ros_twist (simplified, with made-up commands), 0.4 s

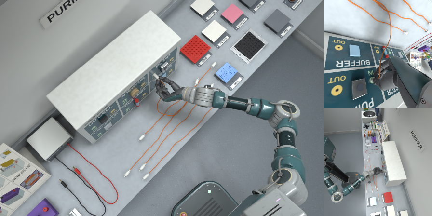R 664 -163 196, 100 5 1, -2 64 -77, 0, tips 16 37 124, 21 54 125, 5 49 121, -10 40 66, -21 39 60. Base. Camera 292 161 1483, 20 -19 -96, -65 -76 1

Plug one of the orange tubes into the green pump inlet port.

twist: {linear: {x: -0.037, y: 0.002, z: 0.001}, angular: {x: 0.00, y: 0.00, z: 0.00}}
gripper: {position: 0.035}
thumb: {thumb_x: 0.001, thumb_y: -0.091, thumb_z: 0.001}
index: {index_x: -0.011, index_y: 0.059, index_z: -0.020}
middle: {middle_x: 0.004, middle_y: -0.033, middle_z: -0.095}
ring: {ring_x: 0.000, ring_y: 0.000, ring_z: 0.000}
little: {little_x: 0.000, little_y: 0.000, little_z: 0.000}
cmd_vel: {linear: {x: 0.001, y: 0.000}, angular: {z: 0.004}}
